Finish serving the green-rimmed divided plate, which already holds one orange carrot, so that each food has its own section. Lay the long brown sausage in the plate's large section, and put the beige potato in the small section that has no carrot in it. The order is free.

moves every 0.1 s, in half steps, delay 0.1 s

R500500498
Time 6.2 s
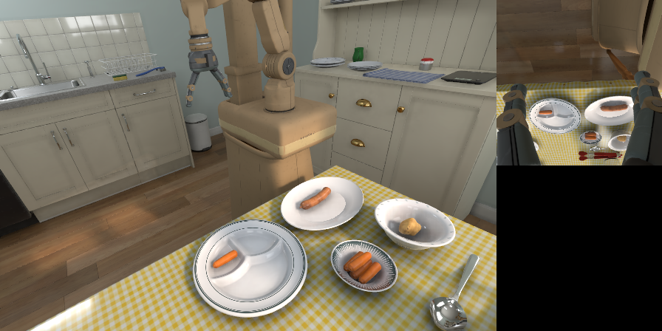C530 R470546428500600500582500558106t500437622i510562623m490562623e511481461

R500506498
R500518498e500518500
R501534496e500536500
R501546496e500544500
R500550498e500542500
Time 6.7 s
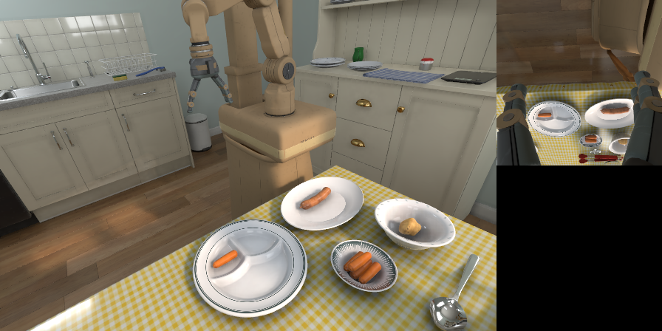C530 R470553428500600500582500558106t500437622i510562623m490562623e510487461

R500546498e500542500
R500542498e500542500
R500542498e500542500
R502538499e502540500
R502524499e501536502
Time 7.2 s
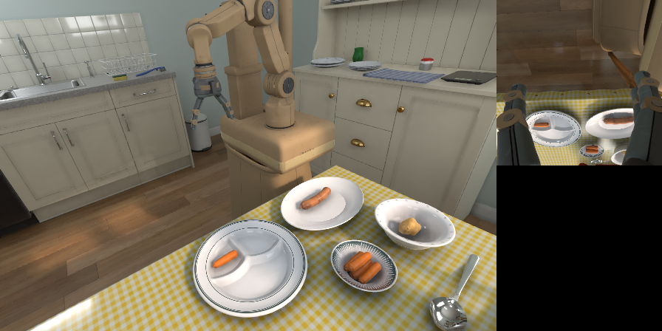C530 R470564428500600500582500558106t500437622i510562623m490562623e510496461

hold
R500502498
hold
hold
hold
R510504492500494500500t500504500i500496500m500496500
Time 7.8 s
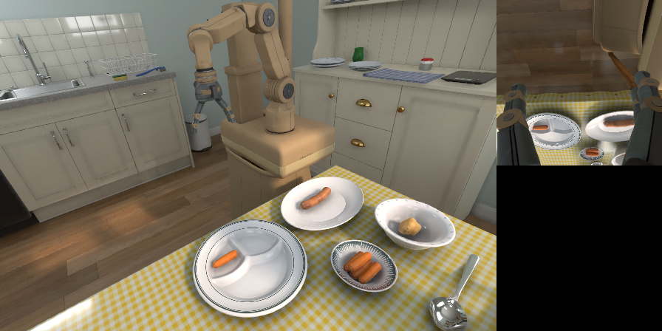C530 R470566428500600500582500558106t500437622i510562623m490562623e511500461

R520506486500488502500t500509500i500491500m500491500
R534510477500478502500t500512500i500489500m500489500
R546514472500470502500t500510499i500489499m500489499
R551514467497466503500t500508499i500490499m500490499
R556516464497464503500t500506500i500489500m500489500
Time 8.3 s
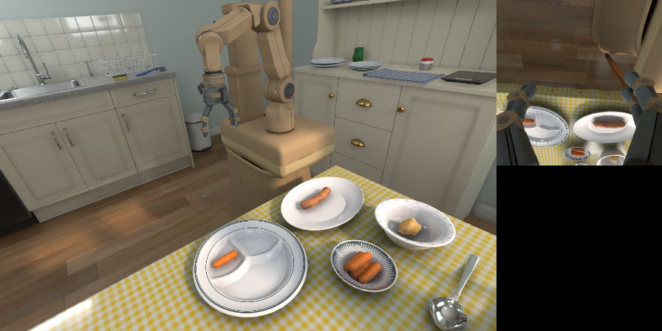C530 R477568424498600499572502570087t500449623i510550623m490550623e514500462

R558516465499464504500t500505500i500488500m500488500
R556516464499464504500t500506500i500488500m500488500
R556518464498462501500t500507500i500488500m500488500
R556518464500462502500t500508500i500495500m500495500
R556518464499464504500t500509500i500495500m500495500
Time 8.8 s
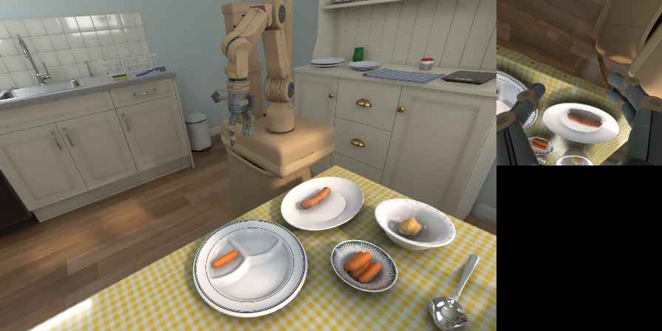C530 R492572415495600497544505590061t500458622i510533623m490533623e518499461

R556518464499464504500t500509500
R556518464499464504500t500498500i500499500m500499500
R556518464499464504500t500502500i500495500m500495500
R556520464499464504500t500502500i500499500m500499500
R555522466499462504500t500505500
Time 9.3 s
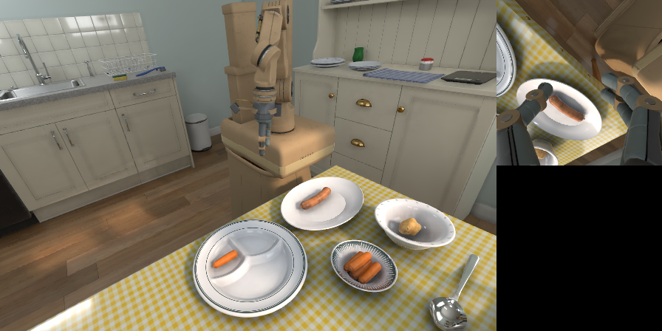C530 R509578405491599494507506600048t500465622i510528623m490528623e522500455

R554522466501462504500t500501500
R554524464501464504500t500503500i500501500m500501500
R554526464501464504500
R554526466501464504500
R552526465501464504500
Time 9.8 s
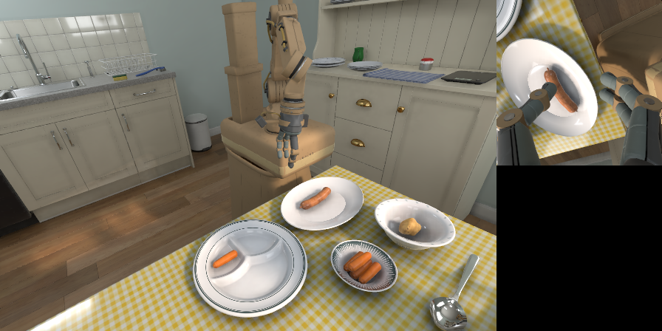C530 R522583397488599492475505597044t500469622i510528623m490528623e526503448

R551528467501464504500
R549530468501464504500
R542530471501468504500
R532524477501476502500
R522516485500484502500
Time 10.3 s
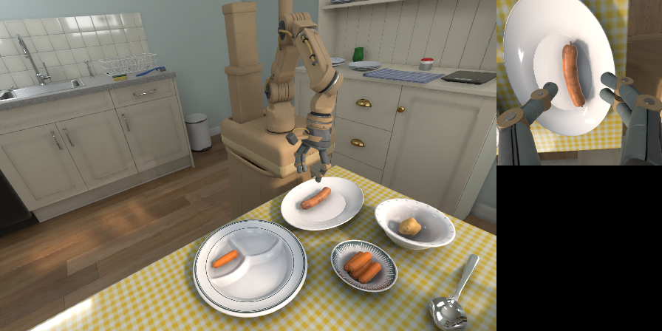C530 R537592388486598490443500582044t500470622i510528623m490528623e533510438

R510508492500492500500
R501502496
hold
hold
hold
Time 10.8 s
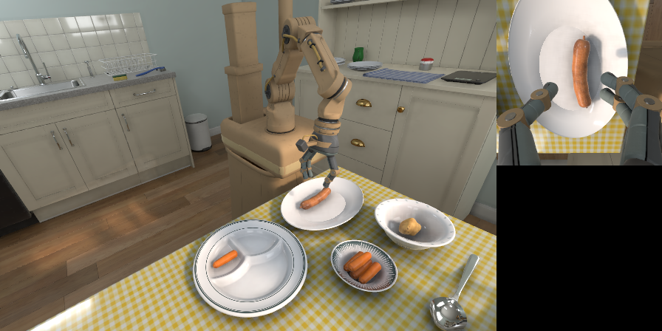C530 R539593386486598490439500579044t500470622i510528623m490528623e534511437

hold
hold
R499500498
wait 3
R504510501
R507524504
R511542507500498500500
R513556507
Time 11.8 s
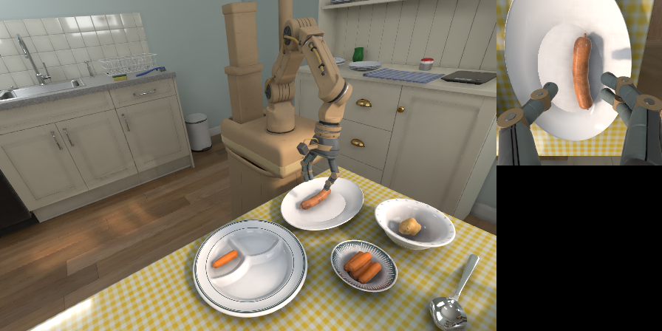C530 R540597387486598489439500579044t500470622i510528623m490528623e535512436

R509556504
R504548501
R498536500
R496524499
R499512498
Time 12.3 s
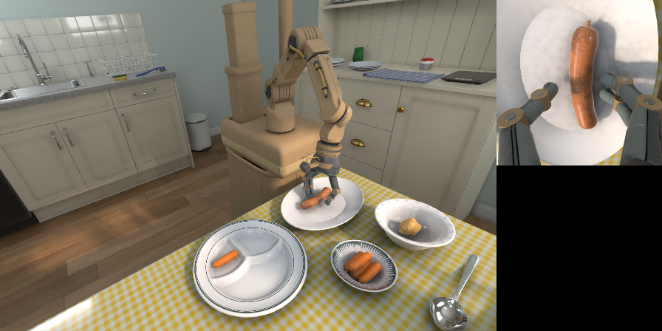C530 R541609388486598489438500579044t500470622i510528623m490528623e537517432

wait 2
R498500500
Rt500503500i500497500m500497500
Rt500509500i500492500m500492500
R500502498t500512500i500488500m500488500
R500504498t500505500i500497500m500497500
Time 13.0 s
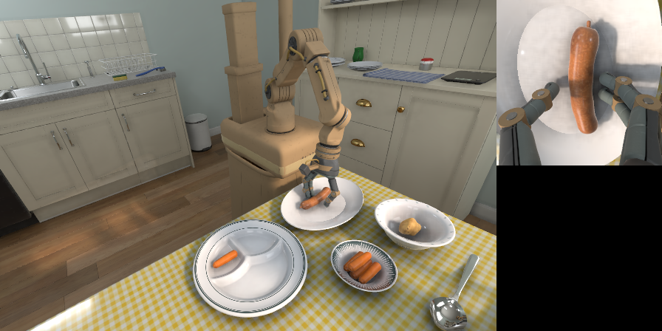C530 R541610388486598489438500579038t500473623i510526623m490526623e537518431

Rt500505498i500496499m500496499
R498502500t500503500i500497500m500497500
R498504500t500504500i500495500m500495500
hold
R500498498t500503499i500497499
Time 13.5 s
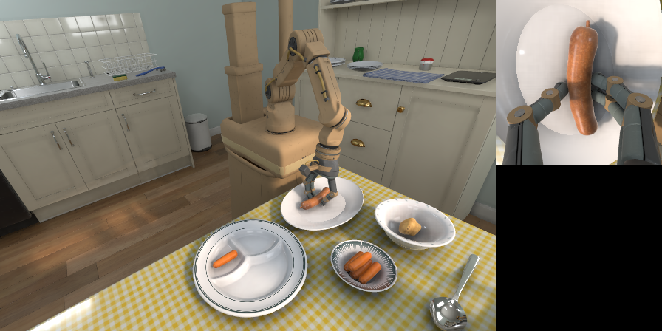C530 R541611388486598489438500579021t500482622i510518623m490518623e537518431

R500490498t500506498i500495499m500495499
R499476498t500506498
R497458495t500503499i500497499m500497499
R494446490
R491452487
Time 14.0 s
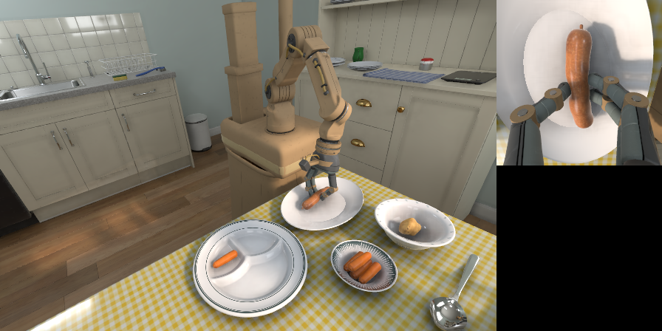C530 R541605387486598489438500579015t500486621i510515623m490515623e536516433

R491466487t500502500
R494482490t500503499
Rt500504499i500497499m500497499
hold
Rt500504499
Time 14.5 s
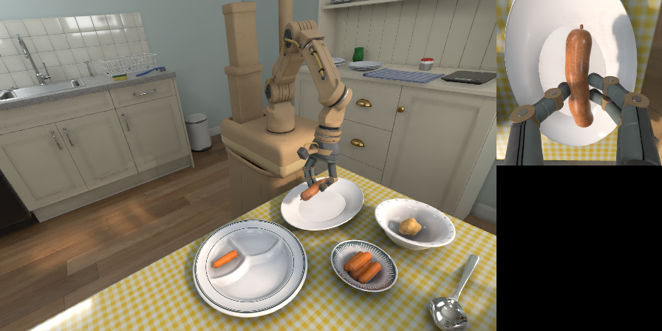C530 R539598385486598489438500579014t500486621i510514622m490515623e535513435

Rm500497499
hold
R495500495
R487500485498500500500
R476498470494500501500i500498500m500498500
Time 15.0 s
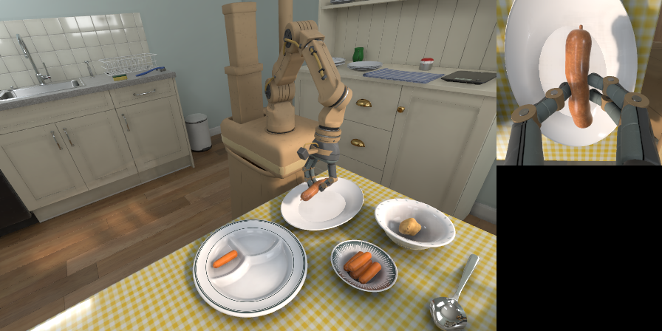C530 R539598385486598489438500579013t500487621i510514622m490514622e535513434

R464498452488500499500t500502500
R451498437482500498500
R444496427476500498500t500501500
R442496424473500500500
R440494424471502499500m500499500
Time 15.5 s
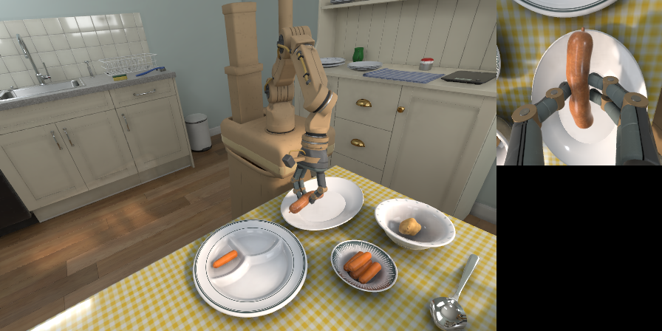C530 R527597369488596474438513578013t500486622i510514623m490514623e528518429

R439494422469502499500t500501500i500499500
R439496422469500499500
R441498422472500497500
R441498422474500498500
R442506424478500499500
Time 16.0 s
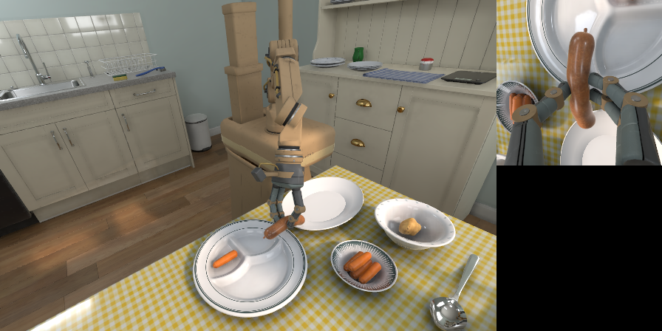C530 R512596350489588453440532573015t500486623i510515623m490515623e521524425

R449520428485500501500
R459534439492502500500
R475542459
R487542476
R495536486
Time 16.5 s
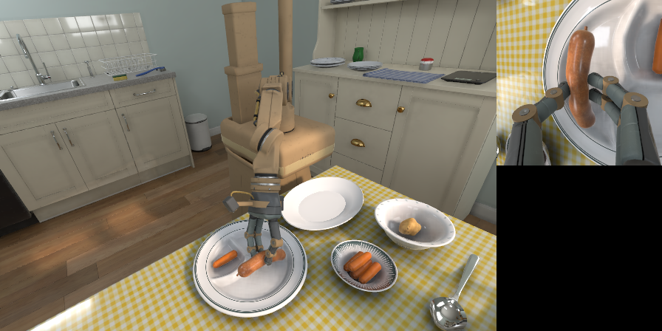C530 R500603333490582444440540570015t500486623i510515623m490515623e515549416

R499524494
R500512498
hold
hold
hold
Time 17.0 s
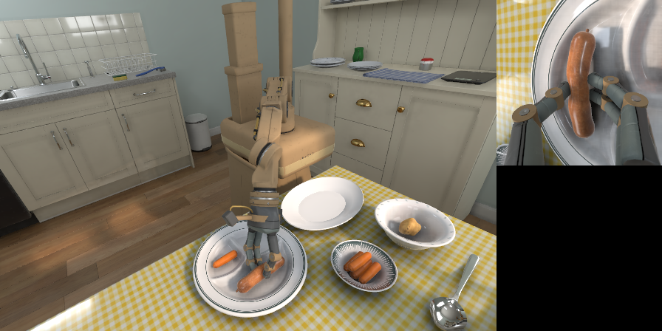C530 R500608332490582444440540569015t500486623i510515623m490515623e515555416

hold
hold
R502500500
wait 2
R500496498
R500492500t500498500i500501500m500501500
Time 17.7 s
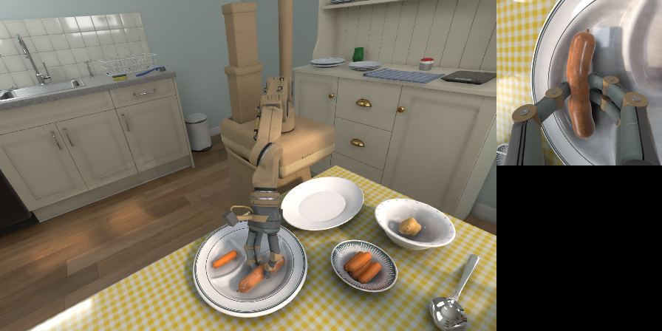C530 R500608332490582444440540569015t500486623i510515623m490515623e515554416

R501486504t500491500i500508500m500509500
R505476514500498500500t500484500i500515500m500515500
R512462526501496502500t500485500i500515500m500515500
R524452537503492505500
R546452542506482508500
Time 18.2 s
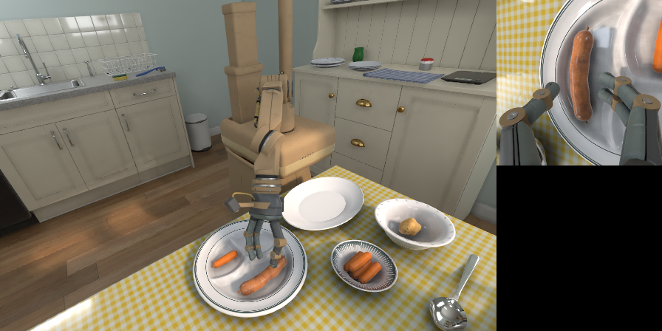C530 R502601336490582444438539568044t500471623i510529623m490529624e515542417

R566460541510472511500
R575474532510468511500
R576488525510466511500
R573494520509466513500
R568494516509466513500
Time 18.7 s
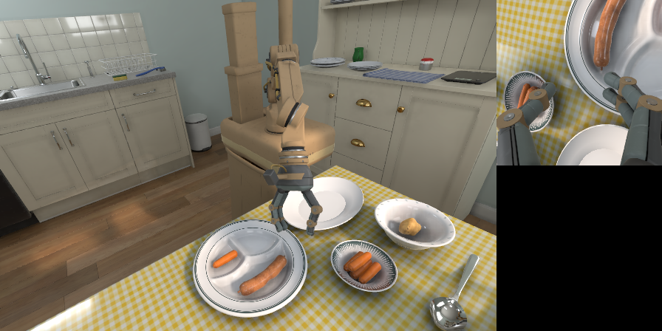C530 R520593345496585448419528551049t500468623i510532623m490532623e522525424

R565494513508466510500
R563496513508466510500
R562496515508466510500
R560494514506466508500
R561494513506466508500
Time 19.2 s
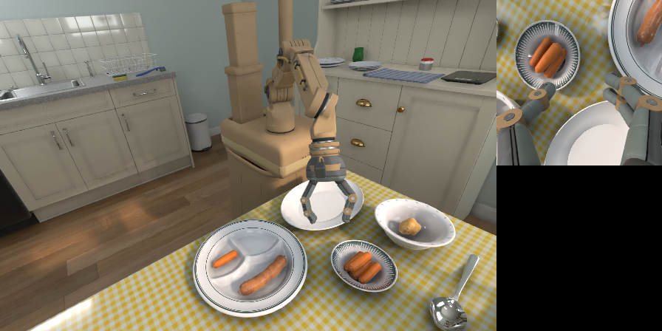C530 R538591349502588453404515525049t500468623i510532623m490532623e530523425

R561494513504464509500
R560496514504464509500
R562496515504466507500
R565496513505466505500
R567496514503464505500
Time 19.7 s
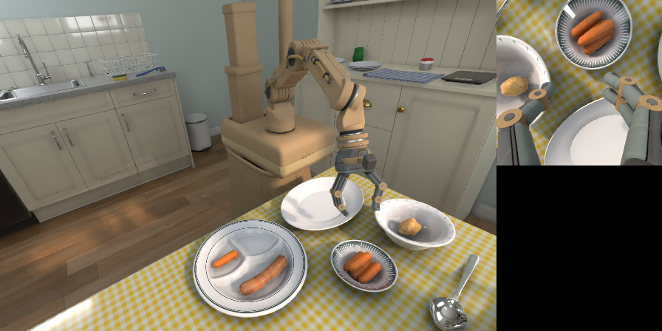C530 R555590353509591459400506493049t500468623i510532623m490532623e536524426

R570498517502464507500
R574498518502466507500
R578502517501468504500
R578504517501470504500
R562504515501478502500
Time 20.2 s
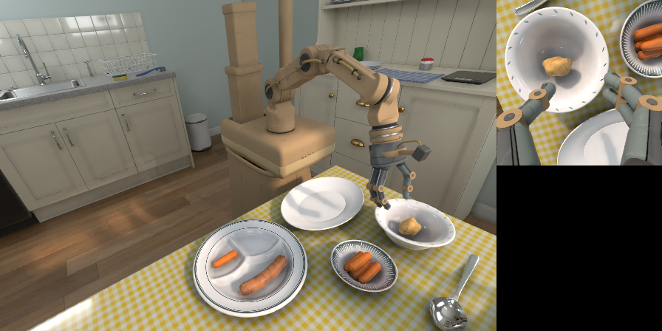C530 R575590358515592464408500462049t500468623i510532623m490532623e544528426

R541504510500486500500
R519502505
R504500499
hold
hold
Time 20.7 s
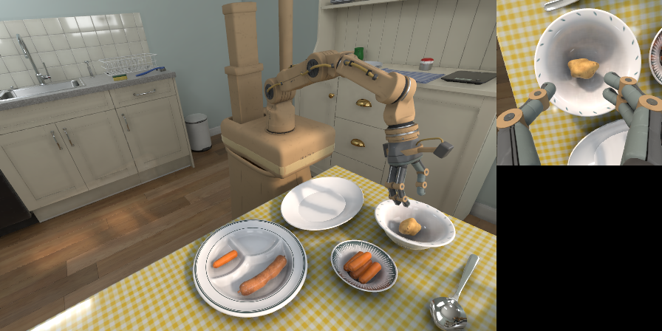C530 R583590360517592466411500454049t500468623i510532623m490532623e549531426

hold
hold
hold
R496500499
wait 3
R499512496500494502500t500498500i500502500m500502500
R498526491501488504500
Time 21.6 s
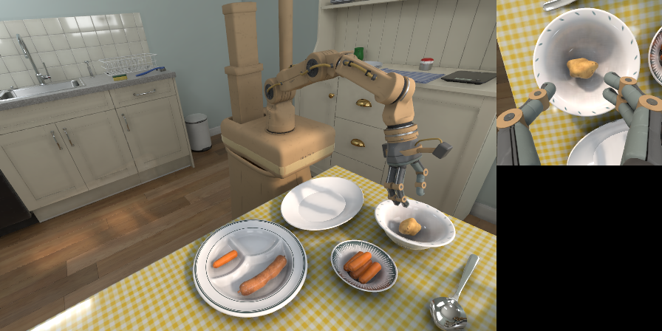C530 R583591360518592466412499453049t500468623i510532623m490532623e548532426

R497544487500484508500
R497554485500482508500
R500552484499488506500
R501544486500496502500
R500534490
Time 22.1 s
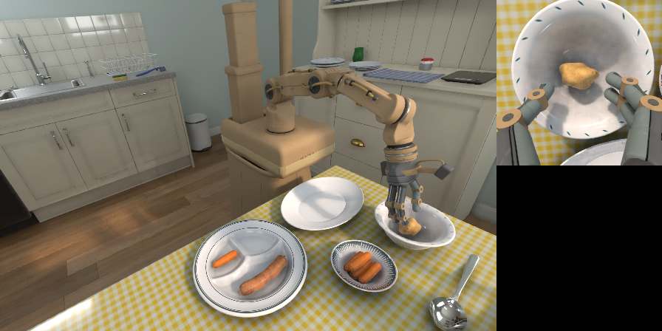C530 R583602357516593468418495443053t500466623i510533623m490533623e550543422

R498526493
R499514496
hold
hold
hold
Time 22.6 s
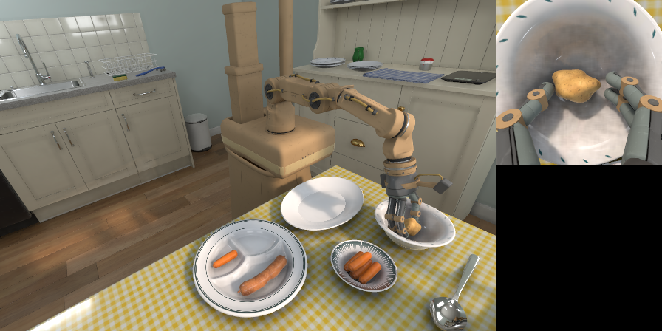C530 R583607355516593468418495443053t500466623i510533623m490533623e550551421

R498504500t500506500i500494500m500494500
R498508500t500511500i500489500m500489500
Rt500512500i500488500m500488500
R500504498t500499500i500501500m500491500
Rt500504498i500499499m500498499
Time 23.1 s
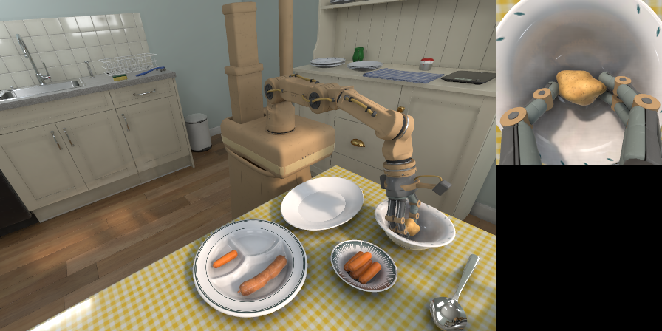C530 R583608355516593468418495443040t500472623i510527624m490526624e550552421

R498500500t500507498i500497499m500497499
R497488503i500496499
R494472507t500507499i500495499m500495499
R490452514
R489440520
